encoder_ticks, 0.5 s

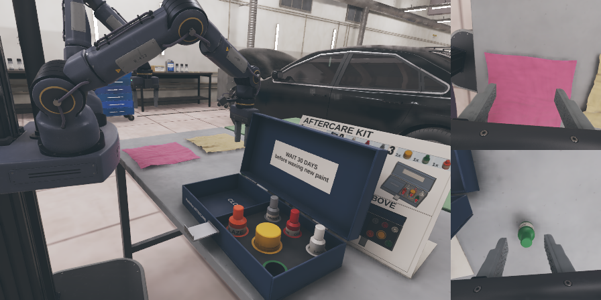R joints 3 56 20 71 -40 65 21, 586 -136 134, -1 0 -100, -15 99 0, 49. L joints -20 3 -28 131 -26 46 -67, 304 274 201, 0 0 -100, 97 23 0, 80. Torso joints 570. Base. Camera 180 -953 403, 37 87 -32, 93 -37 4
2079,2690,2271,2852,1590,2786,2290,49,1823,2085,1725,3535,1757,2573,1281,80,570,0,0,2048

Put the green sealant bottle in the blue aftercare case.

2069,2731,2268,2764,1594,2820,2258,49,1823,2085,1725,3535,1756,2574,1281,80,570,0,0,2048
